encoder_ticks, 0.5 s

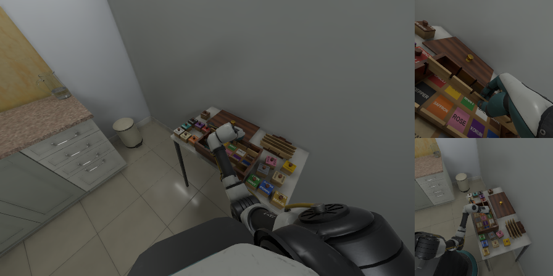R joints 18 3 90 -33 -80 53, 512 -352 100, 7 -11 -99, 57 -81 13, 0, tips 16 39 124, 21 54 125, 6 52 124, -10 40 60, -20 35 59. Torso joints 447. Base. Camera 66 -31 699, 63 -23 -74, -35 -94 0
2249,2084,3071,1675,1132,2646,0,16,39,124,21,54,125,6,52,124,-10,40,60,-20,35,59,447,0,0,2048

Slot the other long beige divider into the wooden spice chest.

2244,2081,3049,1667,1150,2664,0,19,72,107,20,36,116,5,37,114,-10,40,60,-19,35,59,447,0,0,2048
